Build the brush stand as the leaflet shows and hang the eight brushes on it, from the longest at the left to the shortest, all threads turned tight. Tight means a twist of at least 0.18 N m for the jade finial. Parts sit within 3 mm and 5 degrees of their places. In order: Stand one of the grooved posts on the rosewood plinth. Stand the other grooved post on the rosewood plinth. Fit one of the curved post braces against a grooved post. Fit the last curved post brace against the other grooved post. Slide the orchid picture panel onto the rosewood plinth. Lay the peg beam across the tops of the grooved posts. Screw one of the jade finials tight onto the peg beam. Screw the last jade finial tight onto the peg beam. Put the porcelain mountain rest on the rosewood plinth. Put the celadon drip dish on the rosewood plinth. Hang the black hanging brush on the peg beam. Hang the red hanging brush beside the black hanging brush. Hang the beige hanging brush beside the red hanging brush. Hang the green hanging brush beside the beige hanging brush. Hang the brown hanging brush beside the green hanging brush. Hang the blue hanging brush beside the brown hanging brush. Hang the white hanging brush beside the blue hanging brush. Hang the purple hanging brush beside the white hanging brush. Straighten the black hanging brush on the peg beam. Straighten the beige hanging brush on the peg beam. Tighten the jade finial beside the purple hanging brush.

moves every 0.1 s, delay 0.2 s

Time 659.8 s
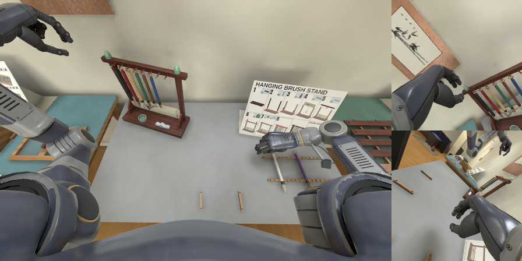C558 R580642308473596508404472502018t515530624i524563625m507563625r490540566l478539560e621591232 L408549354510583555485556418022t515472625i524435625m506435626r490460566l478461560e406596297 E500557

R543518480497499500500e501497499
R539516482497500500500e501498502
R532513485497500500500e501498503
R521509490
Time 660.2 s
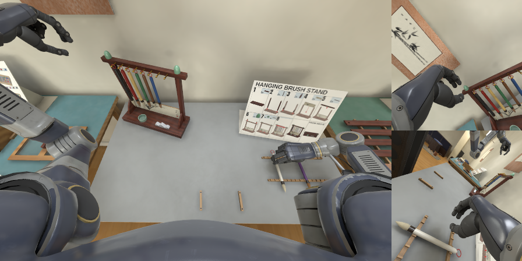C558 R599650299471596503404471502018t515530624i524563625m507563625r490540566l478539560e621590230 L408549354510583555485556418022t515472625i524435625m506435626r490460566l478461560e406596297 E500557

R509504495
hold
hold
hold
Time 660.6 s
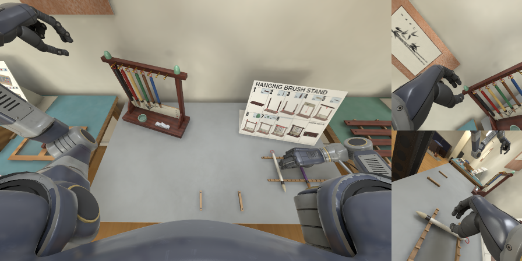C558 R606654295470596501405470503018t515530624i524563625m507563625r490540566l478539560e621590231 L408549354510583555485556418022t515472625i524435625m506435626r490460566l478461560e406596297 E500557

hold
hold
R499500500
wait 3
R499506499
R499514500
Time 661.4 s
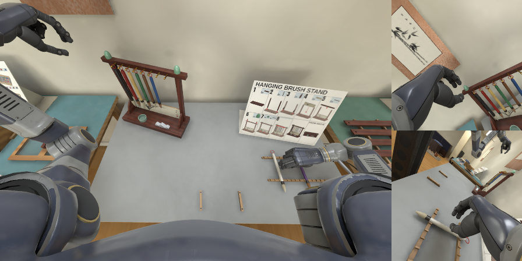C558 R606654296471596501404471503018t515530624i524563625m507563625r490540566l478539560e621590231 L408549354510583555485556418022t515472625i524435625m506435626r490460566l478461560e406596297 E500557

R500519500500499500500
R500520500
R499518499
R499514499e499503505
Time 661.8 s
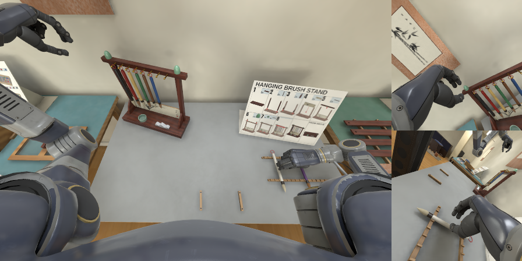C558 R606660296471596500404471502018t515530624i524563625m507563625r490540566l478539560e620594234 L408549354510583555485556418022t515472625i524435625m506435626r490460566l478461560e406596297 E500557

R500509499
R500506499t500504500i500495500m500495500
Rt500505500
Rt500505500i500494500m500494500
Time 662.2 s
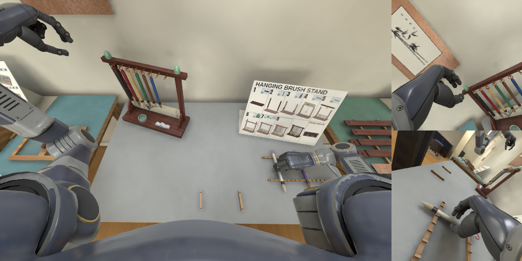C558 R606666296471596500404471502018t515530624i524563626m507563626r490540566l478539560e620595235 L408549354510583555485556418022t515472625i524435625m506435626r490460566l478461560e406596297 E500557

R500499500t500505500i500494500m500494500
Rt500503499i499498499m500498499
Rt500506498i499498499m499498498r500500498l501500498
R500500499r500500497
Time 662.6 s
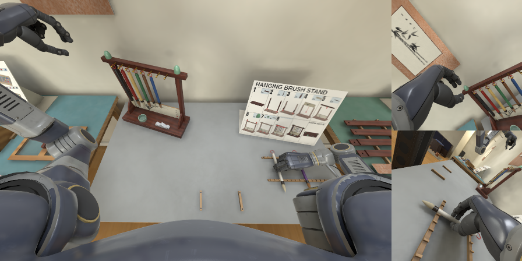C558 R606666296471596500404471502009t515534625i524558626m507558626r490540566l478539560e620595236 L408549354510583555485556418022t515472625i524435625m506435626r490460566l478461560e406596297 E500557

Rt500508498i500496499m500496499l501500497
Rr500500497
Rl500500498
hold
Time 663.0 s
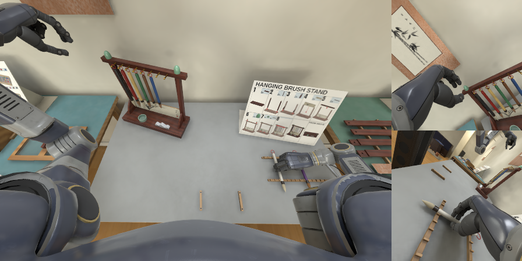C558 R606667296471596500404471502009t515534625i524558626m507558626r490540563l479539557e619595236 L408549354510583555485556418022t515472625i524435625m506435626r490460566l478461560e406596297 E500557

R500499499t501507498i499496499m499496498r499501498l500501498
R500494499
R500487499
R499478499
